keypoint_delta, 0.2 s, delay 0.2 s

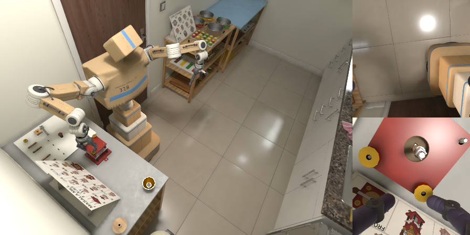R -421 1136 573, 1 100 0, 100 -1 -3, 36, tips 0 -27 145, 0 26 146. L 264 1051 1177, 0 100 0, -64 0 -77, 126, tips 0 75 146, 0 -74 147. Base. Camera 1305, 8 79 60, 99 -10 0

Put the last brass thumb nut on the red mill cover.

R424520502495500500504500500t500500501i500501500 L500500499499499501499499501 B500500500
